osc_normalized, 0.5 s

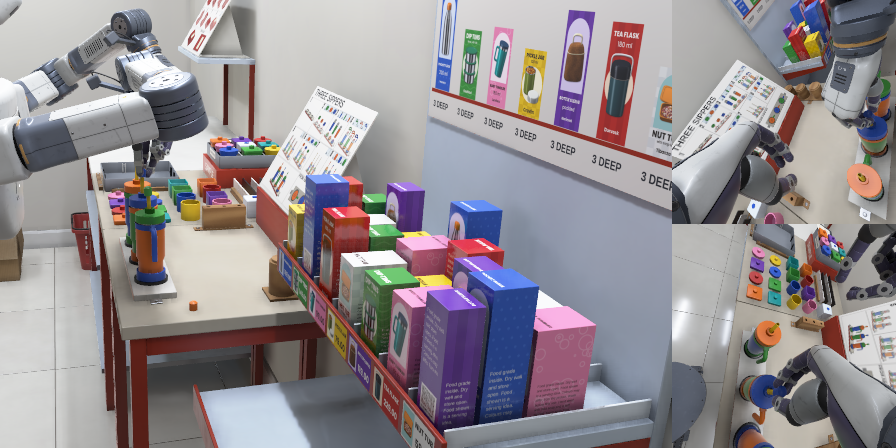R 372 93 1069, -14 -25 -96, 48 83 -28, 7, tips 15 36 124, 24 58 125, 7 57 125, -10 43 56, -22 42 51. L 444 251 1162, 0 0 -100, -76 65 0, 15, tips 15 -32 124, 24 -62 125, 6 -62 125, -10 -40 66, -22 -39 60. Base. Camera 228 -1577 1471, 32 90 -29, 95 -32 5

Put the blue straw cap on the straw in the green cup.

[-0.003, -0.013, -0.045, 0.339, -0.181, -0.002, 1.00, 0.000, 0.000, 0.000, 0.000, 0.000, 0.000, 0.000, 0.000, 0.000, 0.000, 0.000, 0.000, 0.000, 0.000, 0.000, 0.000, 0.000, 0.000, 0.000, 0.000, 0.000, 0.68, 0.000, 0.000, 0.000, 0.000, 0.000, 0.000, 0.000, 0.000, 0.000, 0.000, 0.000, 0.000, 0.000, 0.000, 0.000, 0.000, 0.000, 0.000]
